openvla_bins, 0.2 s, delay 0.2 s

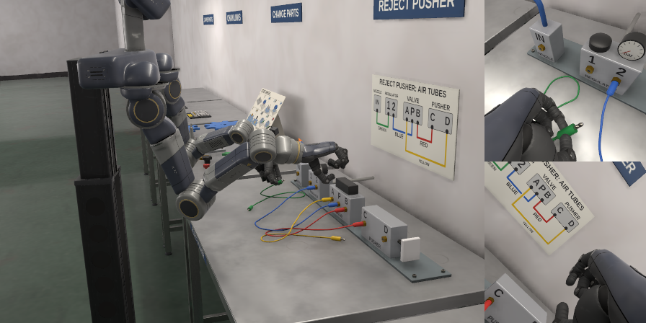R 261 35 1418, 65 73 22, 71 -68 17, 14, tips 17 26 106, 17 67 107, 6 44 75, -10 40 66, -22 39 59. L 126 87 1878, 34 92 -17, -39 -3 -92, 0, tips 17 -35 106, 19 -55 109, 7 -45 63, -10 -43 56, -22 -42 51. Base. Camera 631, -4 -97 -25

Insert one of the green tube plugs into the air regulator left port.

128 128 128 128 128 128 38 128 128 128 128 128 128 128 128 128 128 128 128 128 128 128 137 132 137 107 101 129 0 128 128 128 128 128 128 128 128 128 128 128 128 128 128 128 128 128 128
